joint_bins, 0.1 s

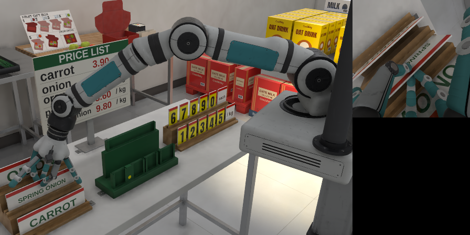R joints -33 70 56 22 35 28, 689 471 132, 17 36 -92, 97 -21 10, 9, tips 0 -12 147, 113 -36 129, 8 10 147, -8 10 147, -110 -36 131. Torso joints 867. Base. Camera -180 1033 809, 50 -75 -43, -82 -57 2

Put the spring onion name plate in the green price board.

128 128 128 128 128 128 0 128 129 128 128 128 128 127 126 127 129 126 127 128 128 128 128 128 128 128
